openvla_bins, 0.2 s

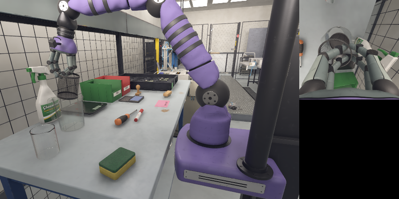R -365 -105 678, -27 92 29, -96 -27 -6, 1, tips 18 -10 146, 18 7 146, -18 8 146, -18 -9 146. Camera 339, -2 -95 -30

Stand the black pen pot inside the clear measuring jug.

126 152 136 128 128 128 0 128 128 128 128 128 128 128 128 128 128 128 128
